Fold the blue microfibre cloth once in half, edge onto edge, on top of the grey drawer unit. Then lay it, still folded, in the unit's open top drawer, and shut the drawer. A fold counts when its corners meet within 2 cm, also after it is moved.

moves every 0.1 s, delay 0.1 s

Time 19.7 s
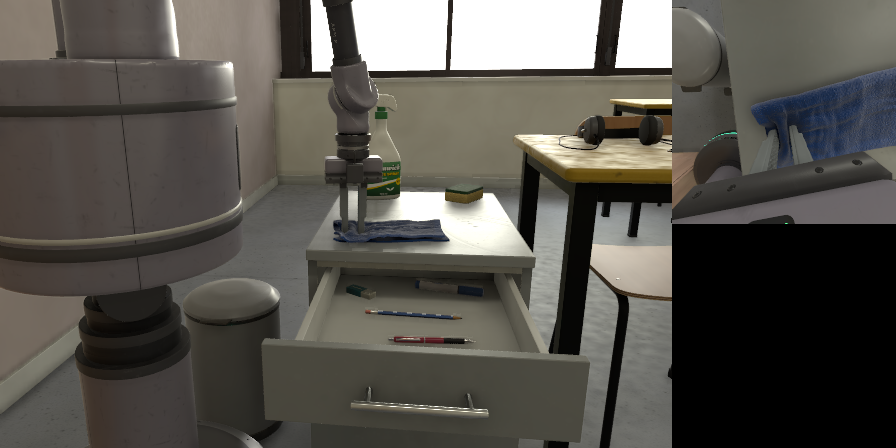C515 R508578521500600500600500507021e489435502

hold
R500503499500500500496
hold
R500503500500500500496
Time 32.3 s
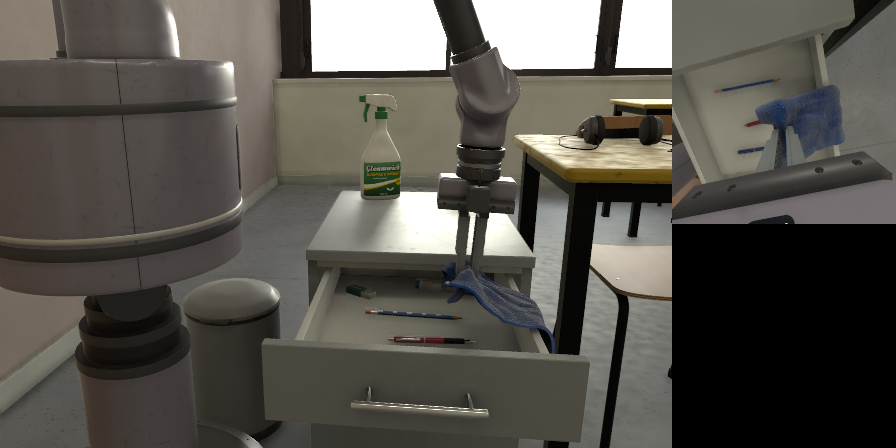C515 R549579456493600501599507487010e515441451

R469528504501500506500
R470527504501500505500
R472523504
R475519503500500502500
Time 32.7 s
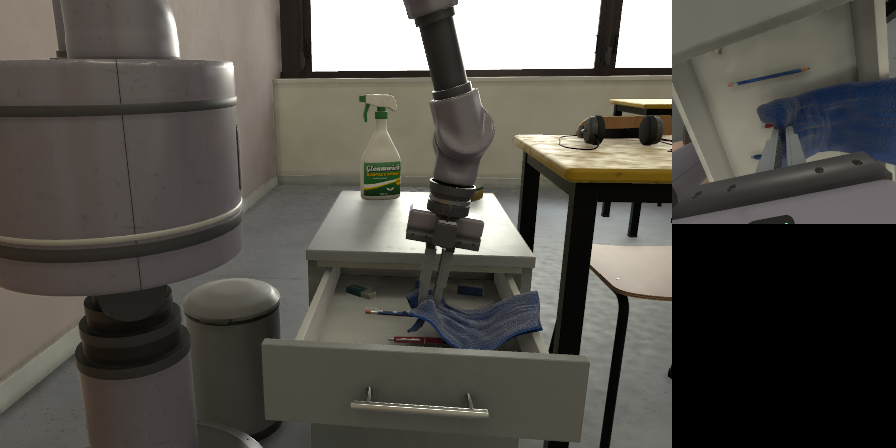C515 R533593458484599502598516487010e516452453

R481513502
R488508502
R495504501
R498501500
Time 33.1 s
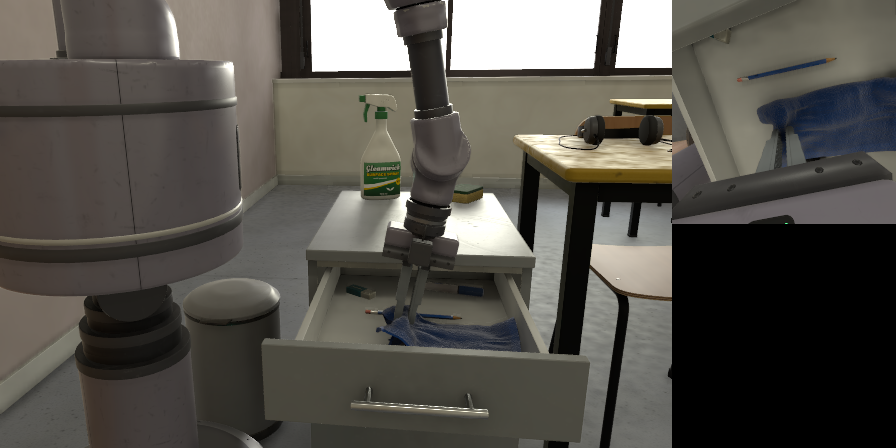C515 R526598459483598502598517487010e516454454

hold
R500500500
hold
hold
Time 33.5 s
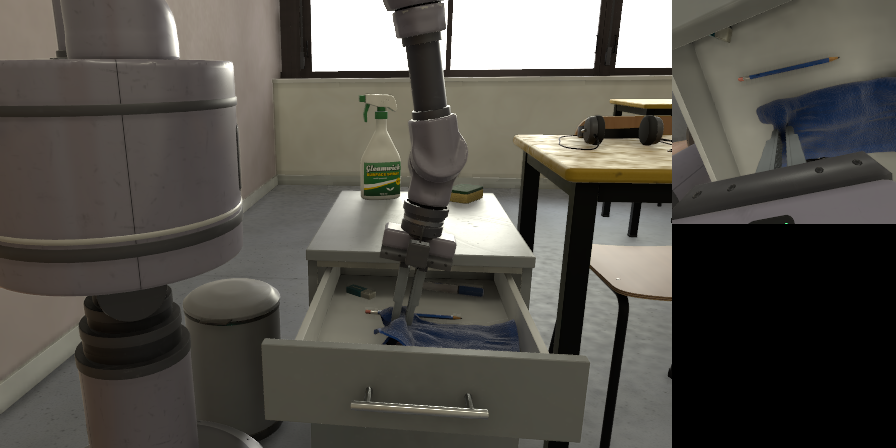C515 R526598459483598502598517487010e516454454

hold
R496502500
R492505501
R488508502
R485509502
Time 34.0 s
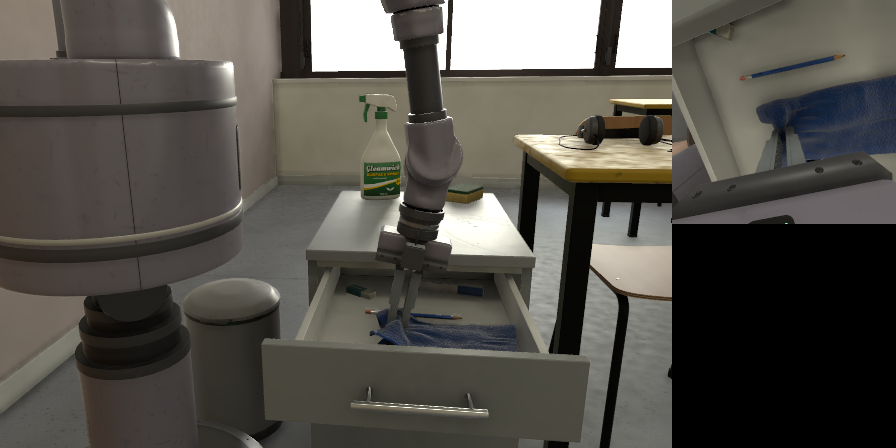C515 R523600459483598502598517487010e515456455

R486507502
R489504501500500500531
R494502501
hold
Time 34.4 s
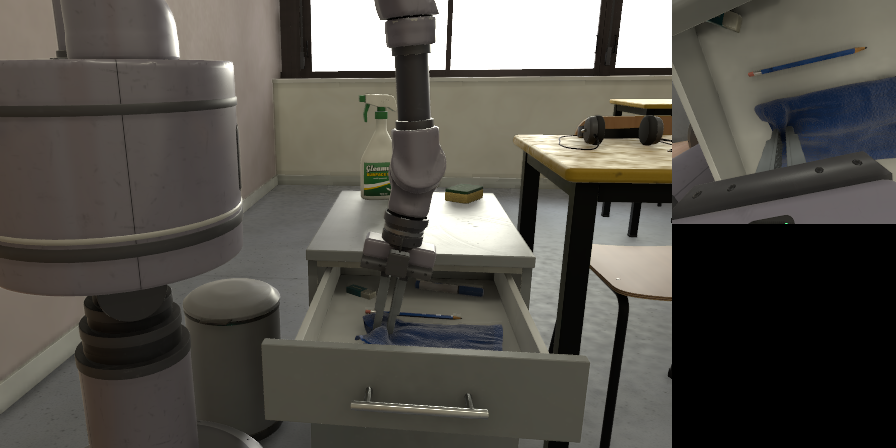C515 R518602460483598502598517487010e515457456

R500500500
hold
R500500500
hold
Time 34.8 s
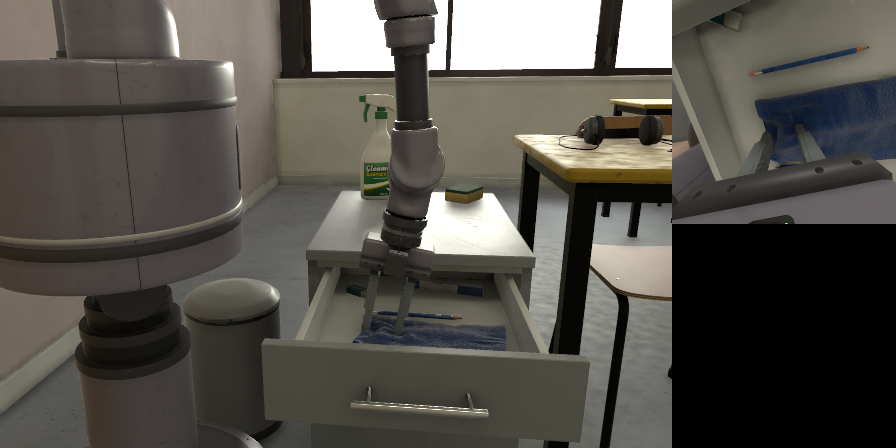C515 R518602460483598502598517487041e515457456

hold
R500495500
R500488500
R501480497501500500500
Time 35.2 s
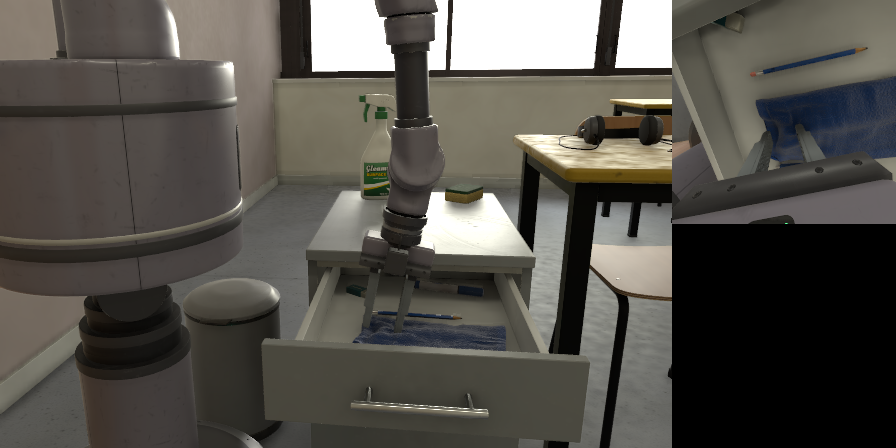C515 R518600460483599502598517487041e515456456

R502474492
R505472482502500500500
R508473472503500500500
R510475466504500500500
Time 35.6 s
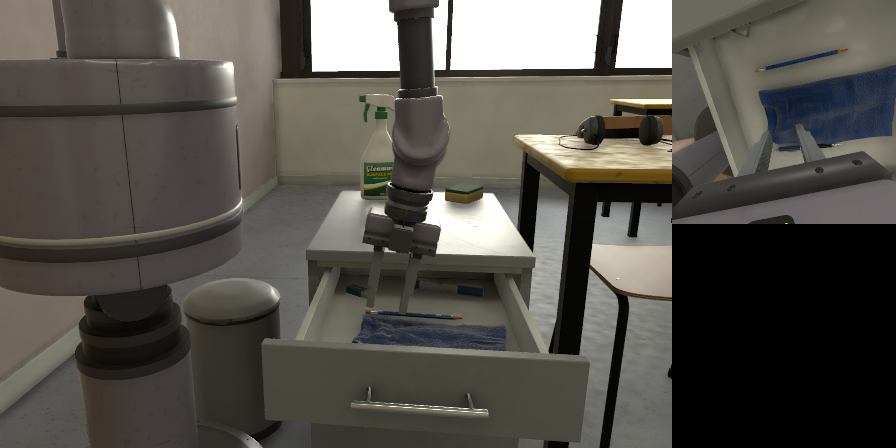C515 R520588452484599505598517487041e515442448

R510478466503500499500
R507484473502500499500
R505490483501500500500
R503495492
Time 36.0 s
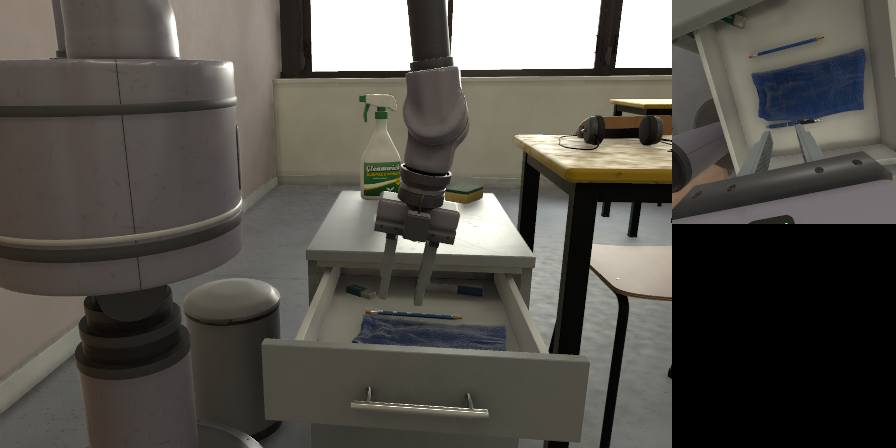C515 R524581441485598510598516488041e514437437

hold
hold
R499501500500500500500
hold
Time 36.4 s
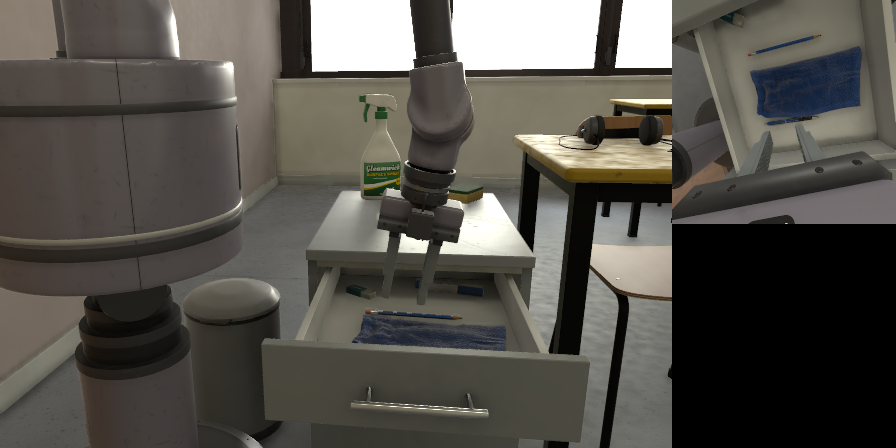C515 R524580440485598510598516488041e514436435

R500500500
R500500499
R500499492501500500500
R500499483502500500500
R500498470504501499500
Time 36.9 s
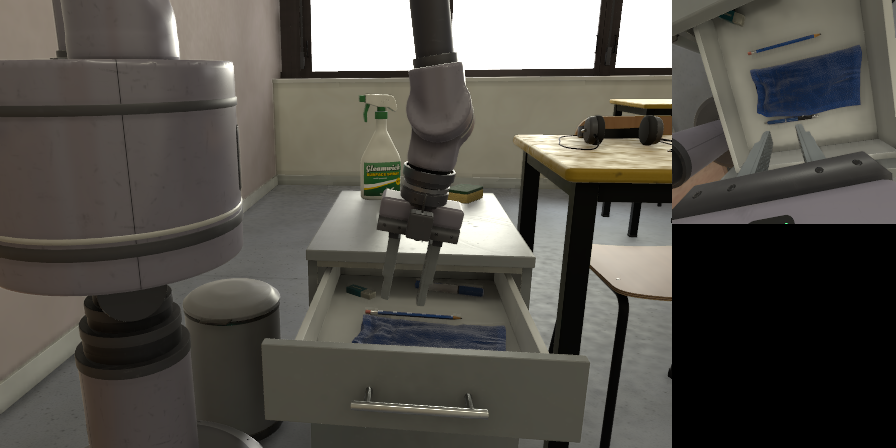C515 R524580437485598511598516488041e513436431

R500497459506501498500
R500496452506500498500
R500496450506500499500
R499497450506501499500
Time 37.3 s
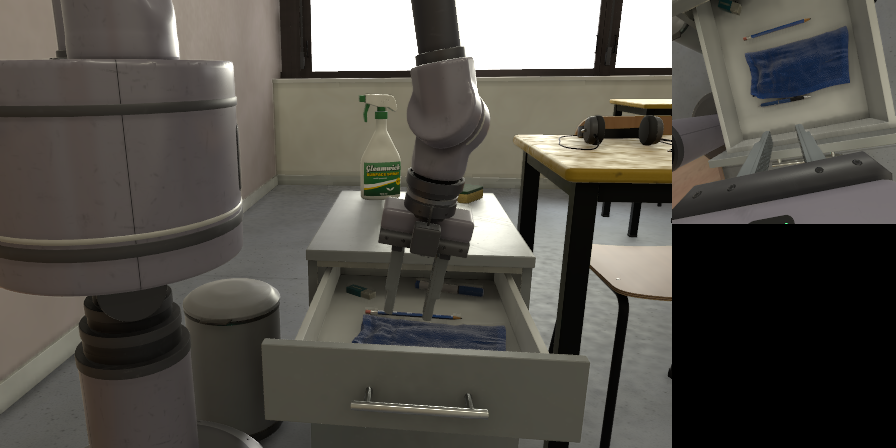C515 R524578419488597519598515489041e509436412

R499497454505501499500
R500497465503500499500
R500498478502500499500
R500500489
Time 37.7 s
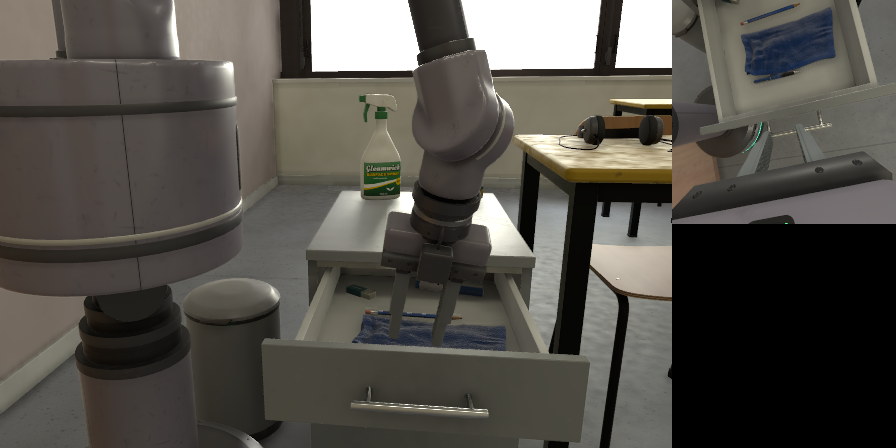C515 R524577402490596527598514489041e503439399

hold
hold
hold
R500505495
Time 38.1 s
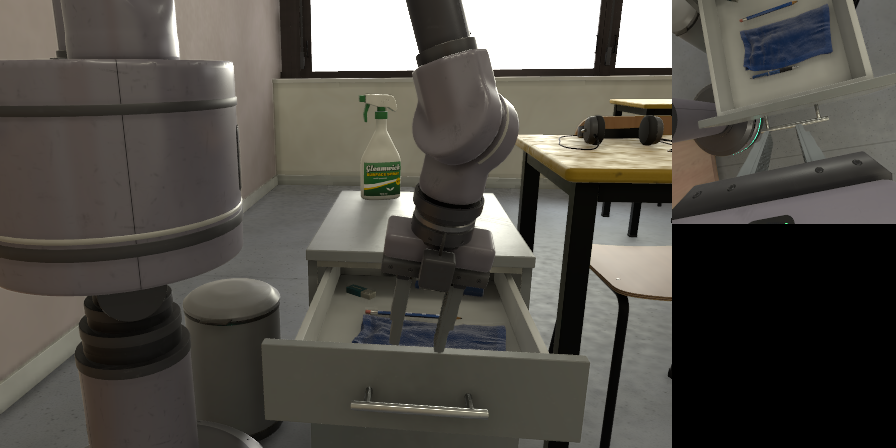C515 R524577400490596527598514489041e503439398

R499512488
R498521481
R497530479
R498536484
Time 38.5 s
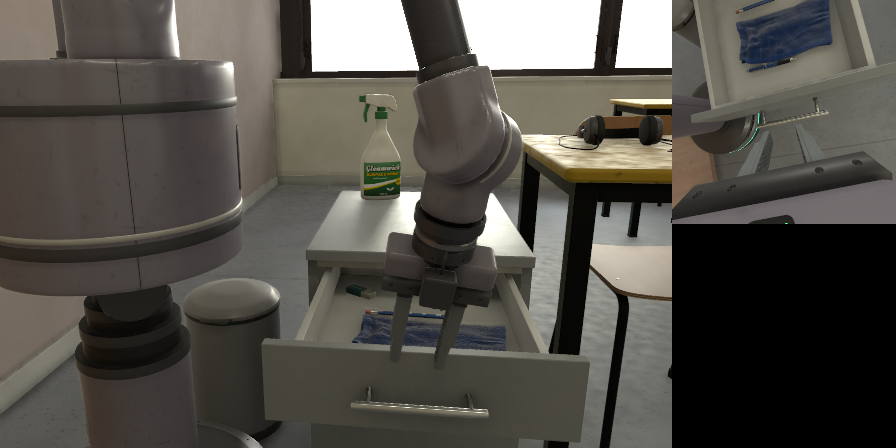C515 R523584394490596528598514489041e501449394

R500539492
R500537501
R501532508
R502521515
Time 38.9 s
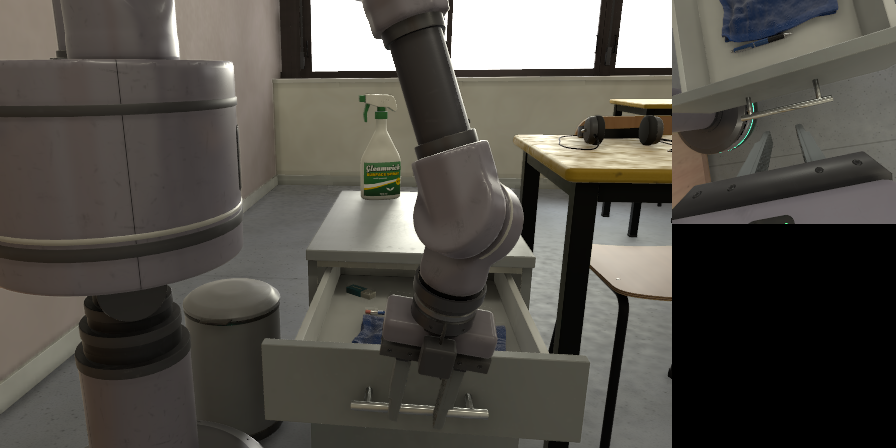C515 R523598391489595528598514489041e501462393

R503510521
R504504526
R505501531
R505500538
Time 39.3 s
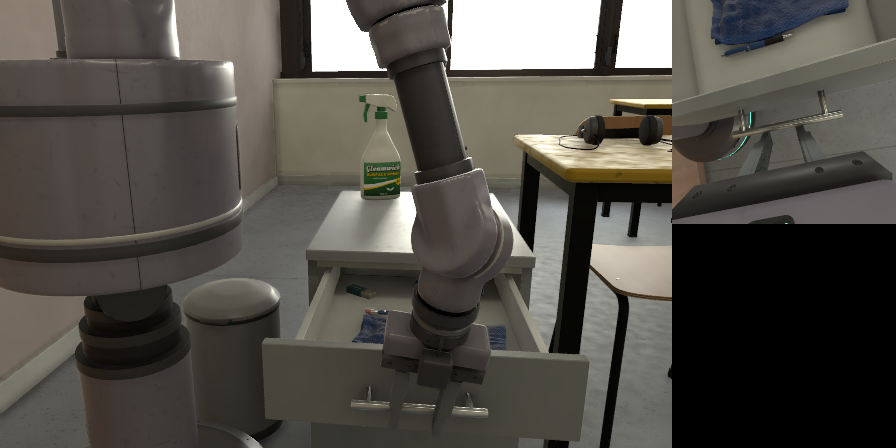C515 R524604401490596527598514489041e505465400

R505500541
R505500543
R506500543
R506499543
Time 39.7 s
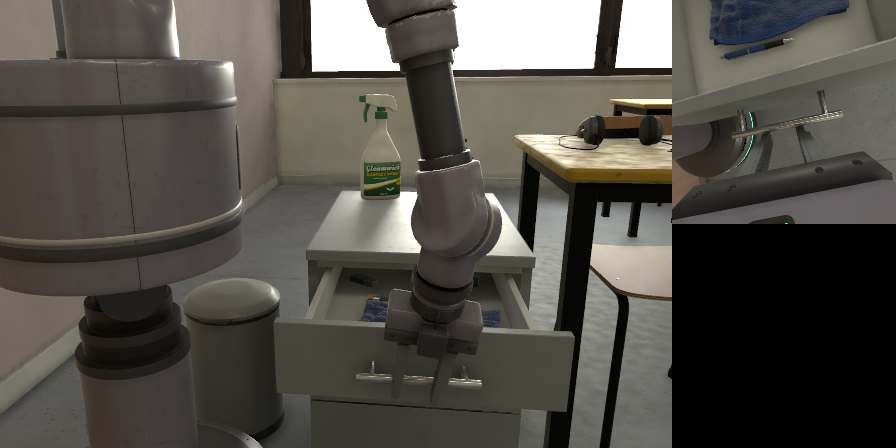C515 R526604419490596527598514489041e511463412

R506499543
R505499543
R505500542
R506500542
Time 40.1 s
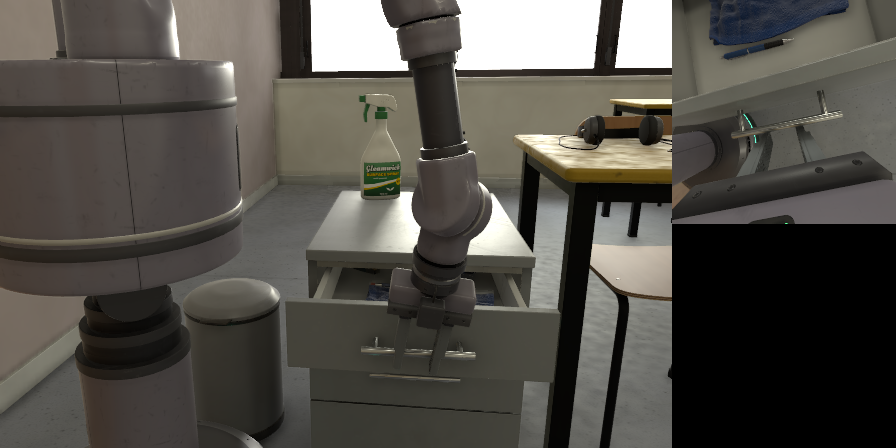C515 R529604436490596526598513489041e514462423

R506500543
R506499543
R506499542
R506500541
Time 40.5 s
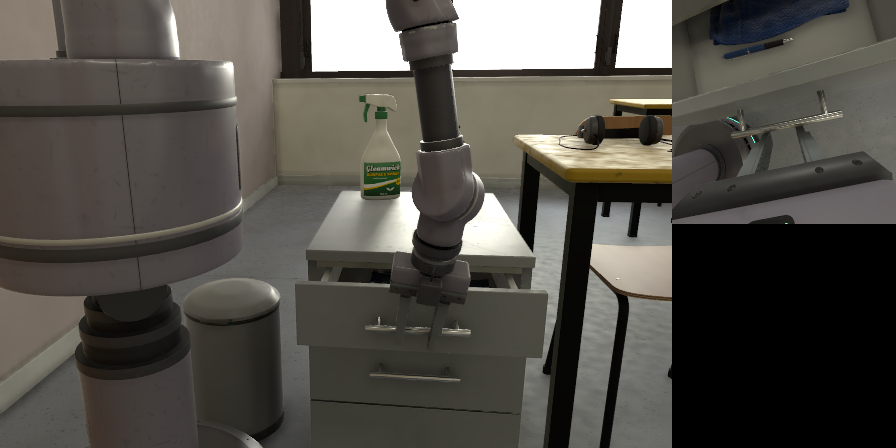C515 R531604454490596527598514489041e516462437

R506500540
R505500535
R504499528
R503499521
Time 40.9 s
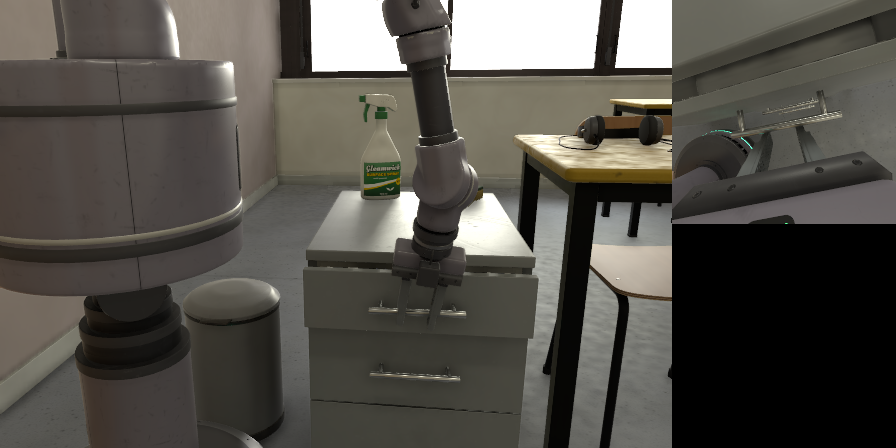C515 R533604471490596527598514489041e516463451

R502500515
R501500510
R501500506
hold
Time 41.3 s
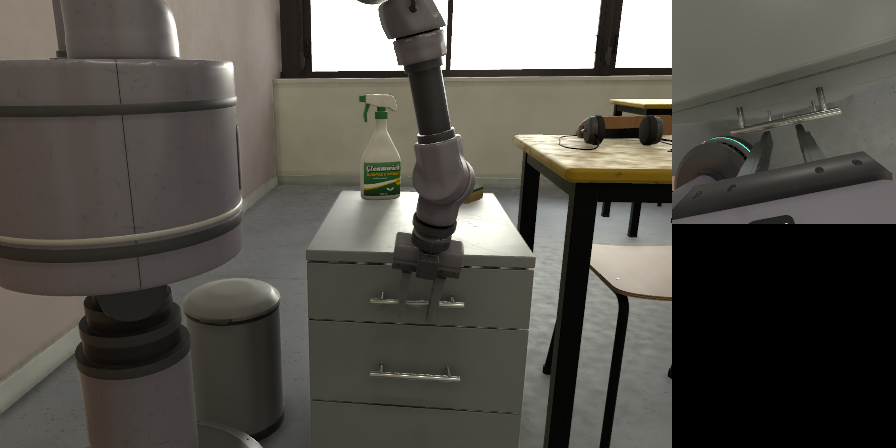C515 R534604479490596527598514489041e515464456

hold
R500500500
hold
hold
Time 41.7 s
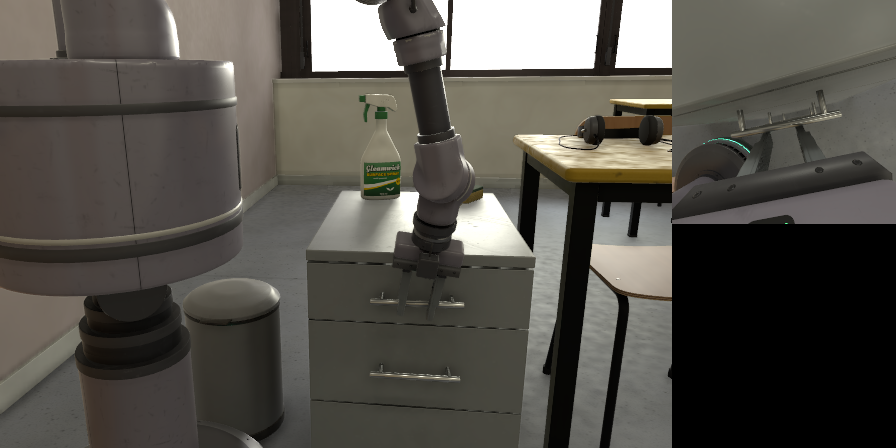C515 R534604479490596527598514489041e515464456

R500498495
R499496489500500500507
R497491482
R497485477500500500532
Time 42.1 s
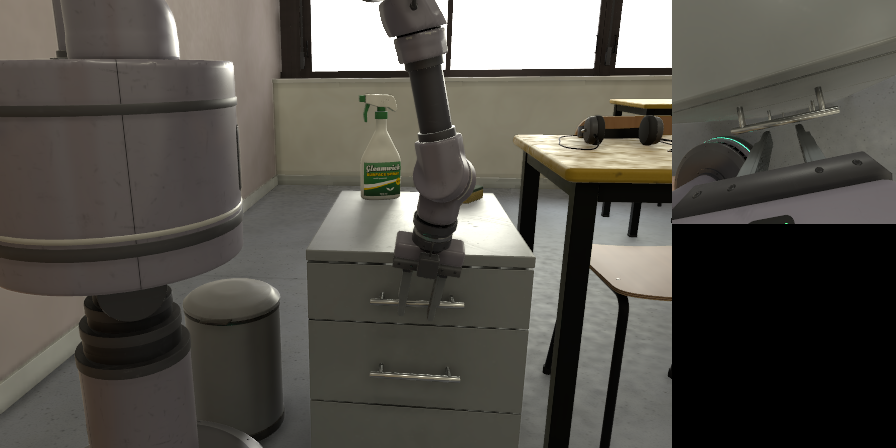C515 R534603477490596527598514489041e515463455

R497474477
R497466479500500501540
R497462482500500501534
R497462484500500501526
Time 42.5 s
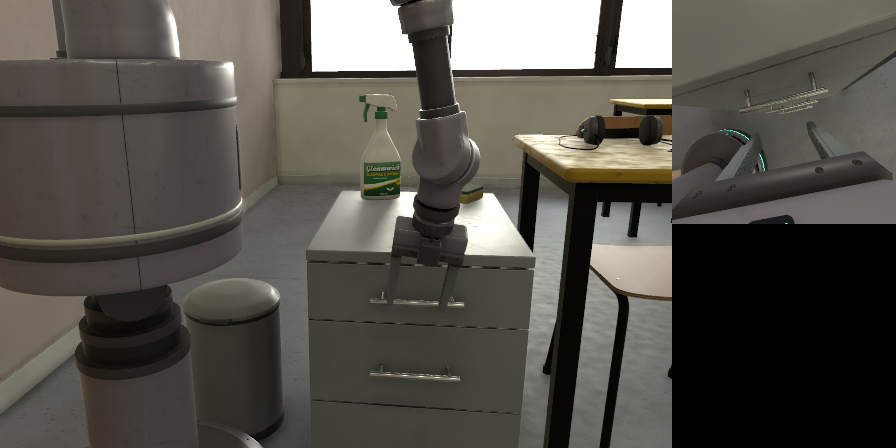C515 R533593467490596528598513489084e516451447

R498471488
R498481493499499501500
R499491497
hold
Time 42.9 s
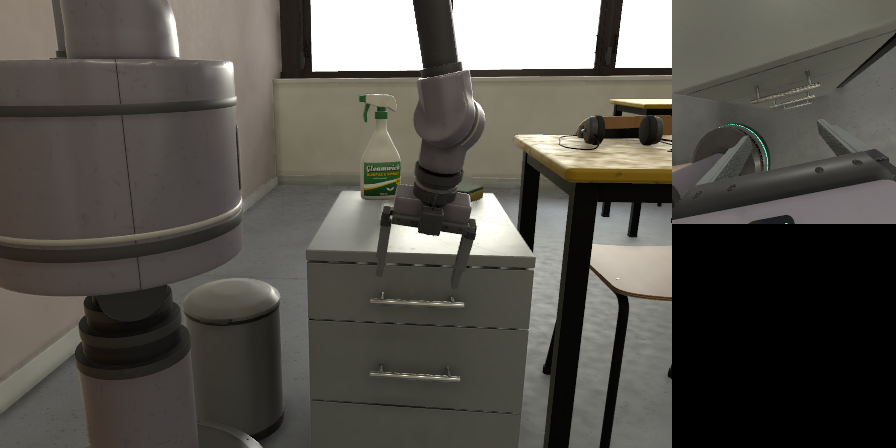C515 R532579462490596527598513489110e515438443

hold
hold
hold
hold
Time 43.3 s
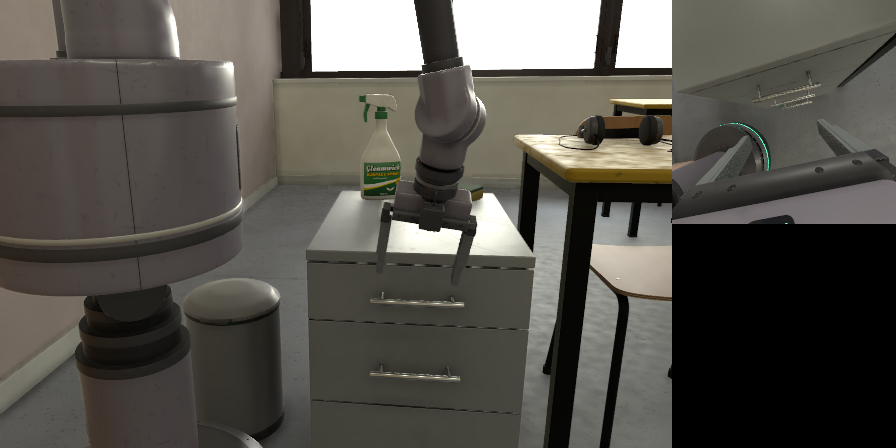C515 R532579462489596527598514489110e515438443

hold
hold
hold
hold
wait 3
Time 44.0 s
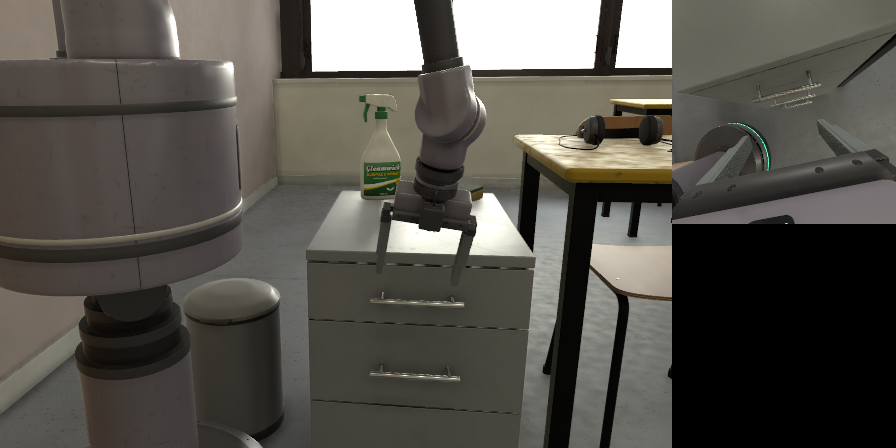C515 R532579462489596527598514489110e515438443

hold
hold
hold
hold
